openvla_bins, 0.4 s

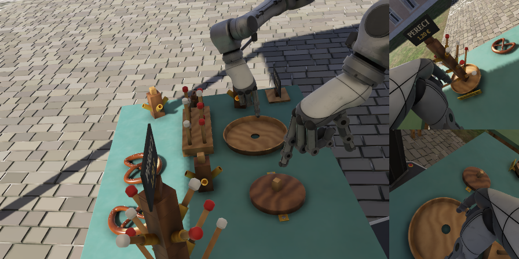R 182 -92 1286, 24 62 75, 23 71 -66, 74, tips 9 -10 133, 17 112 134, 7 47 81, -11 44 71. L 214 39 699, 13 83 54, 96 -25 15, 74, tips 9 10 133, 16 -112 134, 6 -47 81, -11 -43 72. Base. Camera 772, -13 -83 -54

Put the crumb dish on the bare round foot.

115 94 152 84 115 134 180 128 128 128 128 128 128 128 128 128 128 128 128 128 128 128 128 128 128 182 128 128 128 128 128 128 128 128 128 128 128 128 128 128 128
